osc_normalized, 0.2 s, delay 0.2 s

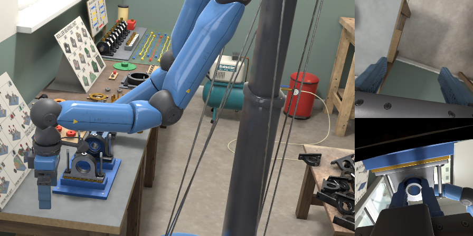R 435 4 75, 17 99 0, -99 17 0, 28. L 532 399 130, 0 0 -100, 0 100 0, 94. Base. Camera 354 1441 832, -12 -90 -41, -99 9 9

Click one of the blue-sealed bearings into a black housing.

[0.000, 0.000, 0.000, 0.000, 0.000, 0.000, 0.14, 0.000, 0.000, 0.000, 0.000, 0.000, 0.000, -1.00, 0.000, -0.002, -0.002]
